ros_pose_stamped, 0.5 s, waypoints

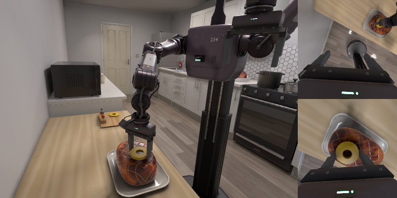R 580 1 115, 0 0 -100, 23 -97 0, 74. L 427 284 478, 0 0 -100, 0 -100 0, 110. Base. Camera 966 433 490, -68 -69 -27, -72 69 3
right_pose: {position: {x: 0.5798, y: 0.0010, z: 0.1153}, orientation: {x: 0.993, y: 0.117, z: -0.002, w: 0.002}}
right_gripper: {position: 0.0744}
left_pose: {position: {x: 0.4267, y: 0.2835, z: 0.4777}, orientation: {x: 1.000, y: 0.000, z: -0.001, w: 0.001}}
left_gripper: {position: 0.1100}
base: {forward: 0.0000, left: 0.0000, turn_left: 0.000}

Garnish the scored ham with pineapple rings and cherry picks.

right_pose: {position: {x: 0.5837, y: 0.0017, z: 0.1027}, orientation: {x: 0.994, y: 0.114, z: -0.001, w: -0.001}}
right_gripper: {position: 0.0914}
left_pose: {position: {x: 0.4271, y: 0.2836, z: 0.4775}, orientation: {x: 1.000, y: 0.000, z: 0.000, w: 0.000}}
base: {forward: -0.0002, left: -0.0003, turn_left: -0.001}
